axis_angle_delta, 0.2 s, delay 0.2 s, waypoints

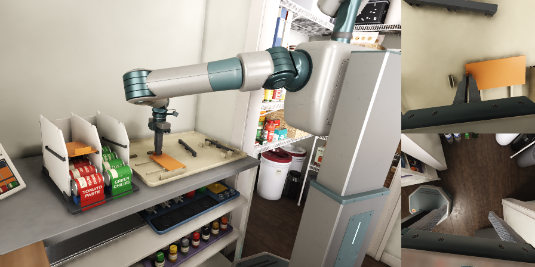R 278 -497 143, 0 0 -100, 0 -100 0, 128. L 507 499 30, 0 0 -100, -95 -32 0, 5. Base. Camera -527 752 467, 87 -40 -29, -39 -92 10

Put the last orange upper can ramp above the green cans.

right position: 0.0 0.1 0.0; rotation: -0.16 -0.99 -0.02 0.1
left position: 0.0 0.0 4.0; rotation: 0.18 0.38 0.91 0.5; gripper: 0.0
base: 0.0 0.0 0.0
